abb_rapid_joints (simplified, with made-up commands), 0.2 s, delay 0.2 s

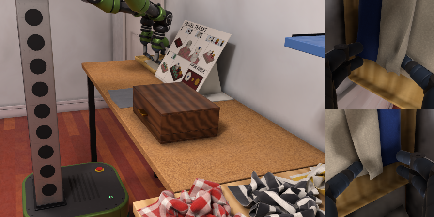R joints -39 27 43 10 -76 35, 524 122 822, 49 7 -87, 87 -1 49, 47, tips 0 -33 146, 12 31 147, -12 31 147. L joints 13 6 73 1 -90 -14, 524 299 823, 49 -6 -87, -87 -3 -49, 46, tips 0 32 145, 12 -31 147, -12 -31 147. Torso joints 781. Base. Camera -164 -1586 1263, 34 87 -35, 94 -35 3
T_ROB_R: MoveAbsJ [-39.5,27.0,42.6,9.8,-75.8,35.0], v10, fine, tool0;
T_ROB_R: g_MoveTo 47.4;
T_ROB_R: Set_thumb [0.0,-33.3,145.7];
T_ROB_R: Set_index [11.5,31.3,147.0];
T_ROB_R: Set_middle [-11.5,31.1,146.8];
T_ROB_L: MoveAbsJ [13.3,6.0,73.1,1.1,-90.3,-14.2], v10, fine, tool0;
T_ROB_L: g_MoveTo 46.5;
T_ROB_L: Set_thumb [0.0,32.3,145.3];
T_ROB_L: Set_index [11.5,-31.4,146.6];
T_ROB_L: Set_middle [-11.5,-31.1,146.7];
Set_torso [781.4];
Set_base [0.0,0.0,0.0];

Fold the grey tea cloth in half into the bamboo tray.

T_ROB_R: MoveAbsJ [-38.9,27.7,42.4,9.5,-75.9,34.6], v30, fine, tool0;
T_ROB_R: g_MoveTo 46.5;
T_ROB_R: Set_thumb [0.0,-33.2,145.3];
T_ROB_R: Set_index [11.5,31.2,147.0];
T_ROB_R: Set_middle [-11.5,31.0,146.0];
T_ROB_L: MoveAbsJ [12.9,6.8,73.1,1.1,-90.6,-13.8], v30, fine, tool0;
T_ROB_L: g_MoveTo 46.8;
T_ROB_L: Set_thumb [0.0,32.8,145.5];
T_ROB_L: Set_index [11.5,-32.1,146.4];
T_ROB_L: Set_middle [-11.5,-31.1,147.0];
